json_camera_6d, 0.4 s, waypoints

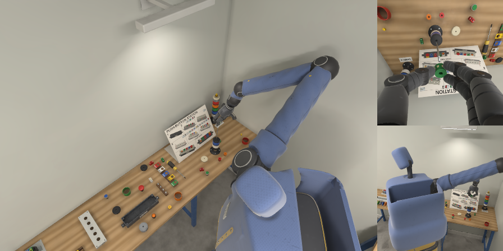R 219 -34 1660, -25 50 83, -81 37 -46, 15, tips 0 -21 176, 15 15 178, -15 18 178. Base. Camera 2386, -1 -66 -75
{"arm": {"position": [0.219, -0.034, 1.660], "rotation": [0.540, 0.784, -0.308, -0.805, 0.374, -0.460], "gripper": 0.015, "thumb": [0.000, -0.021, 0.176], "index": [0.015, 0.015, 0.178], "middle": [-0.015, 0.018, 0.178]}, "base": [0.000, 0.000, 0.000]}

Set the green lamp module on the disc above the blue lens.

{"arm": {"position": [0.219, 0.057, 1.762], "rotation": [0.540, 0.783, -0.308, -0.805, 0.374, -0.460], "gripper": 0.000, "thumb": [0.000, -0.016, 0.174], "index": [0.015, 0.013, 0.177], "middle": [-0.015, 0.012, 0.176]}, "base": [0.000, 0.000, 0.000]}
